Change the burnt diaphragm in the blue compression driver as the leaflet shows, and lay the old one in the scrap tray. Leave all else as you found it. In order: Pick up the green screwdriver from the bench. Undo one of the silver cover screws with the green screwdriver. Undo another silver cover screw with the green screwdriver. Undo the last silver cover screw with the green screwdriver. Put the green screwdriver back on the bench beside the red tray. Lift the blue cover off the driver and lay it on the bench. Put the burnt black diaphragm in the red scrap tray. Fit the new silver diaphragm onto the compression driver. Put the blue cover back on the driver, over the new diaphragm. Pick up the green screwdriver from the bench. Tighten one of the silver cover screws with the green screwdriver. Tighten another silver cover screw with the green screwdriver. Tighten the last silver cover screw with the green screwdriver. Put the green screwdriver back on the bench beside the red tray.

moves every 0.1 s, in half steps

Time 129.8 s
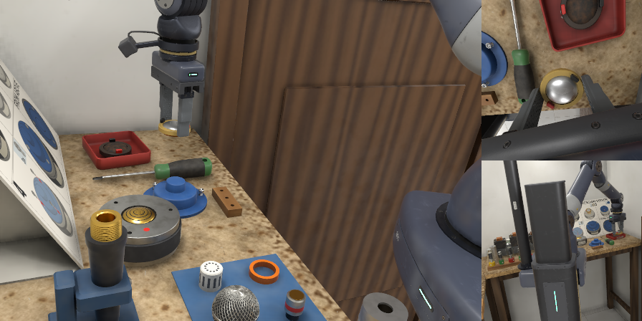C525 R481581448500600500447500585057e536472413

R495498379500538500500
R496498383500536500500
R497498380500536500500
R497498380500538500500
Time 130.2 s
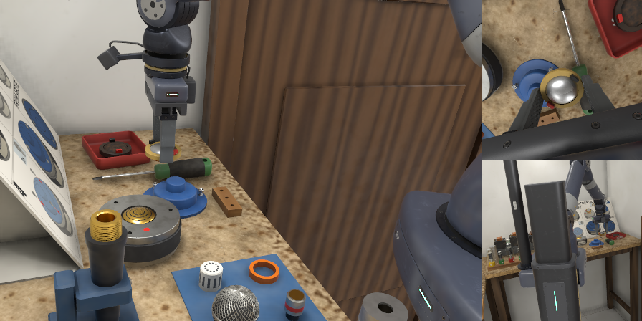C525 R480581422500600501472499596057e535464399

R496498383498538501500
R496500383498538501500
R495500386500536500500
R496498394500532500500
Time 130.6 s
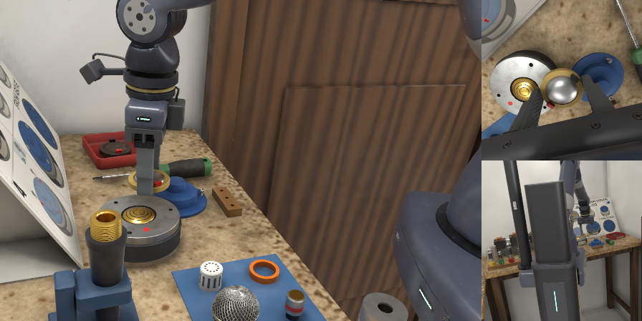C525 R479581396500600501500499600057e535460386

R497498413498528501500
R499500438498522501500
R500502463498512501500
R501504482
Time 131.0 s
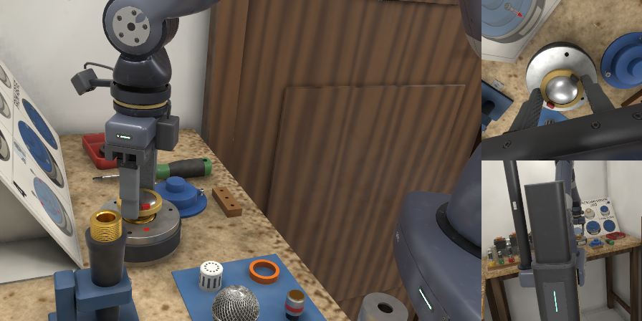C525 R478582384500600500513500599057e534460378

R501506493499502498500
hold
R501500502498500501500
hold
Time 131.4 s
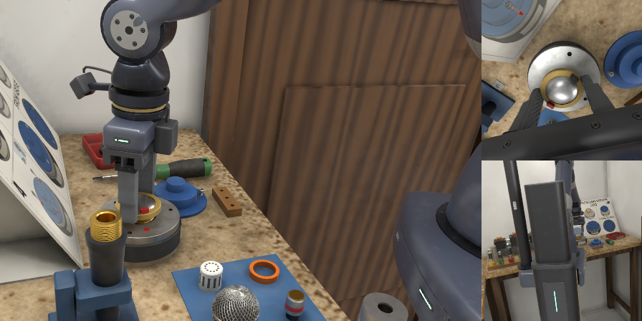C525 R478582384500600500514500599057e533460378

hold
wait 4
R501500504
hold
R503498501
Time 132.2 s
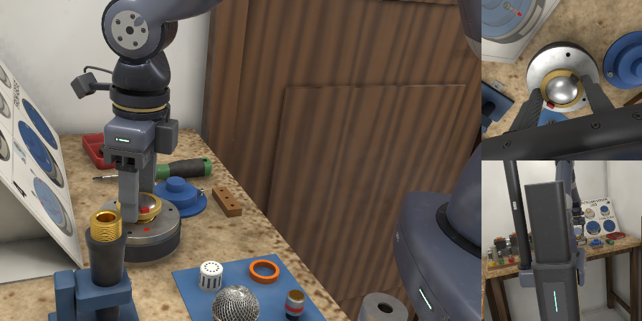C525 R478582384500600499514501599057e533460378

R502498499
hold
R501500502502496499500
R501502504
R503504501500498500500
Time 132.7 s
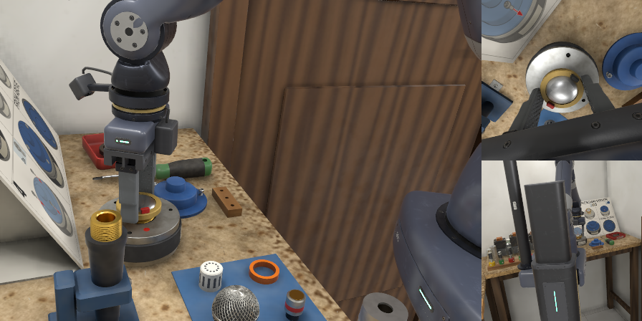C525 R478583384500600500512500599057e533460378

R503506501
R503506501
R500506500
R500506500
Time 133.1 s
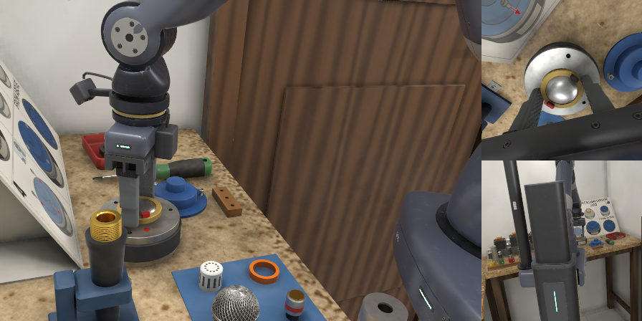C525 R478585384500600500512500599057e532461378

R500506500
R503504501
R503502501
R503498501
hold
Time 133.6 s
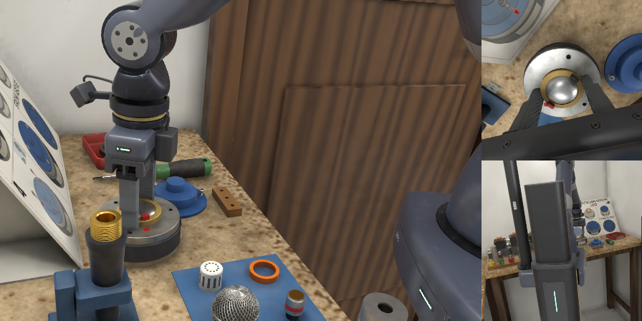C525 R478585384500600500512500599057e532462379

hold
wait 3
R500500500500500500511
hold
hold
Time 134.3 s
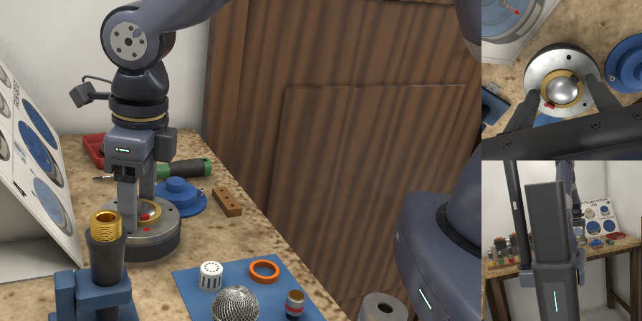C525 R478585384500600500512500599068e532462378

R503498501
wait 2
R502488499
R503476501
R503468507
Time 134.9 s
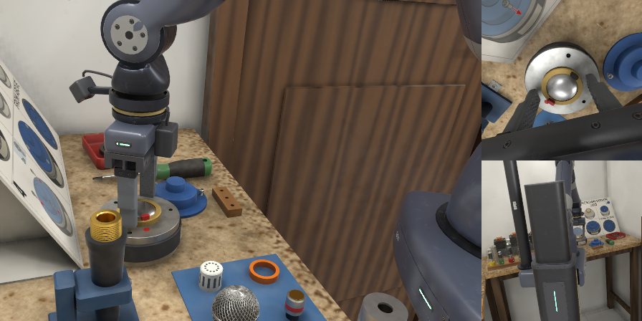C525 R478583384500600500512500599068e533460378

R508466520500502500497
R518476555500510500500
R527490590500516500500
R532500608500518500497
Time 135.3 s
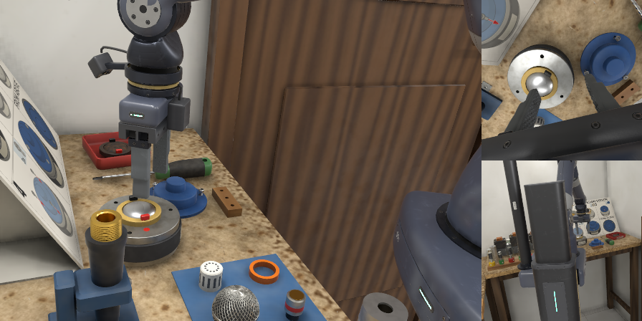C525 R482578396500600500518500598065e538458384

R533506605500516500500
R527520578500512500497
R515534548501508502500
R506530521503504501497
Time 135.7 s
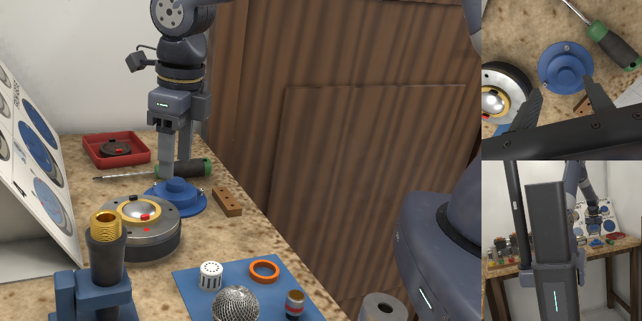C525 R487582414500600499528501596059e538460394

R502516506
R502508499500500500497
hold
R500498500500500500497
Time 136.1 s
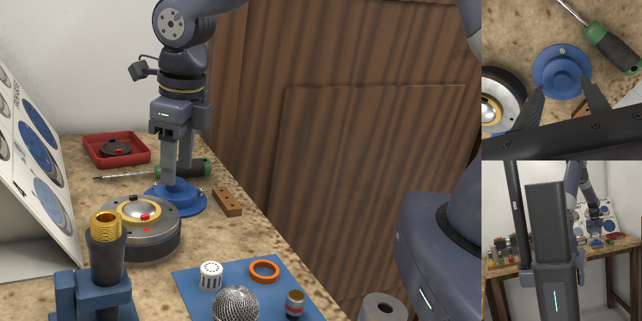C525 R487585414500600500528500596053e537461394

hold
R502498499500500500497
hold
R503502501500500500497
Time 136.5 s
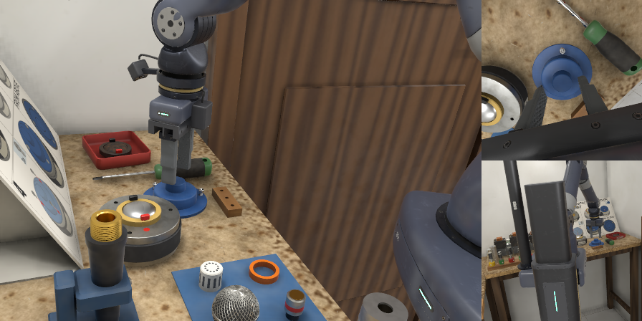C525 R487585414500600500528500596048e537461394

R501510502
R499516503
R500518500
R502518499
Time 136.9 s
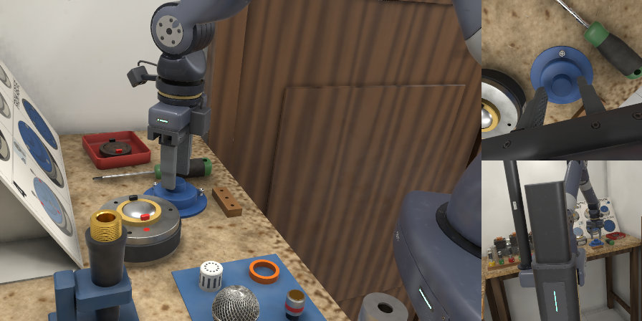C525 R487588415500600500528500596045e535463395

R502514499
R500508500500500500497
hold
hold
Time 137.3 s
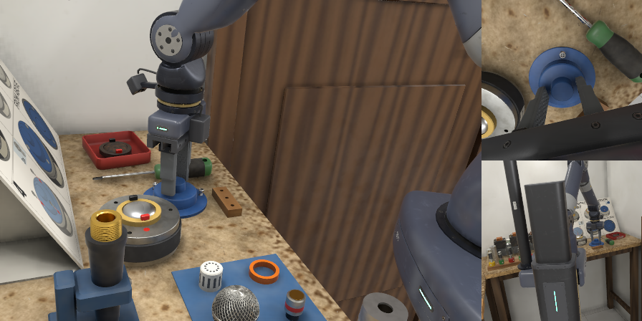C525 R487590414500600500528500596042e534464396

hold
hold
R503500501
R503500501500500500492
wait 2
R501498502500500500492
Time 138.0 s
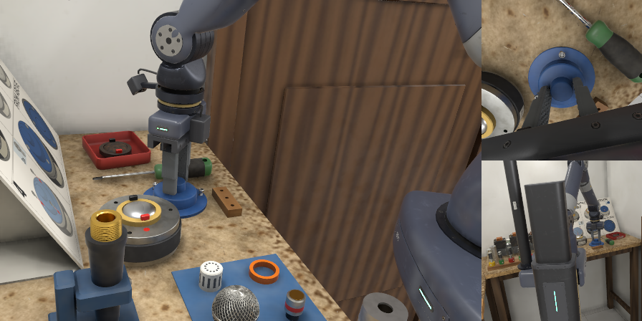C525 R487590415500600500528500596034e534464396

hold
R502498499500500500492
hold
hold
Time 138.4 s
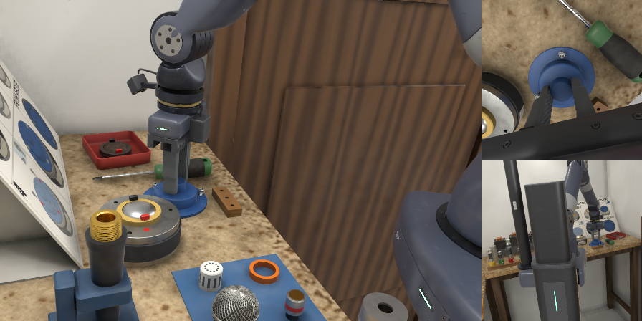C525 R487590415500600500528500596029e534464396

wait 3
R503496501
R503494501
R502490499
R500486500
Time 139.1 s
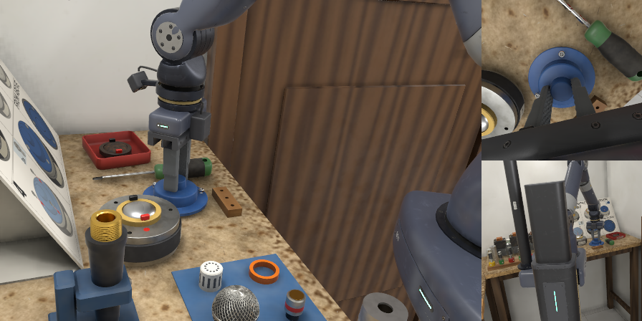C525 R487589415500600500528500596029e534464396

R500482500
R502472499
R502458499
R499436492
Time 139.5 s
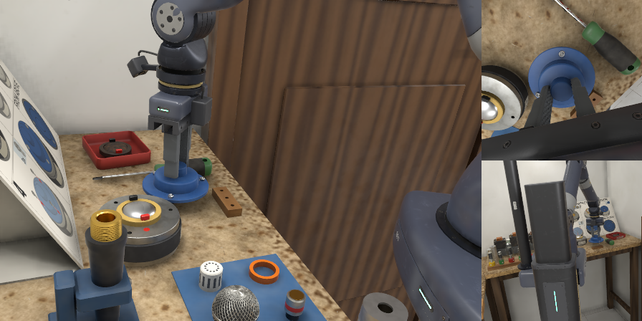C525 R487582415500600500528500596029e537461394

R494420479
R486436448
R478466418
R475486405500502500500
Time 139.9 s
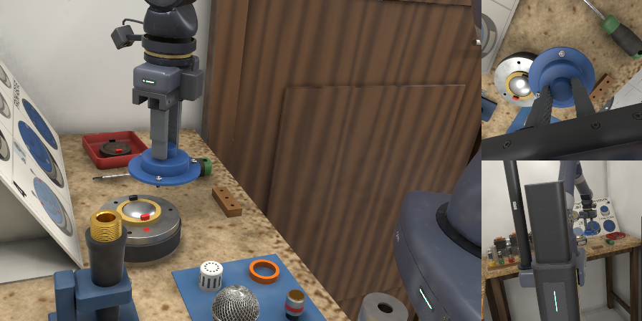C525 R483571401500600500528500596029e542455386

R475496405
R479502420
R485506441
R491514467
